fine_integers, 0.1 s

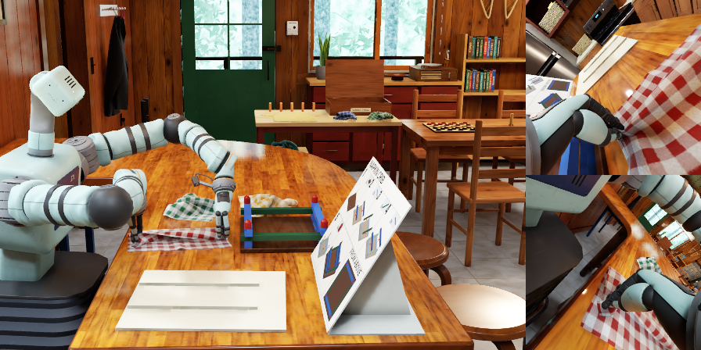R 306 -16 1025, 0 0 -100, -3 100 0, 0, tips 11 45 103, 18 35 103, 4 46 108. L 531 34 1024, -1 1 -100, -17 99 1, 0, tips 9 -35 104, 18 -40 105, 1 -42 106. Base. Camera 695 -1695 1626, -3 97 -24, 100 3 0
30627,-1638,102455,-436,31408,63,0,1071,4503,10268,1760,3535,10288,401,4588,10786,53127,3437,102408,2618,-31242,-199,0,900,-3531,10364,1758,-4020,10460,121,-4209,10556,0,0,0

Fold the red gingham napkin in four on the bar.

30593,-1863,102262,-427,31394,63,0,1635,6915,8883,1461,2141,9480,410,3022,9930,53091,3500,102013,2627,-31246,-201,0,1627,-6127,8980,1595,-2397,9628,384,-3314,10020,17,-16,-2
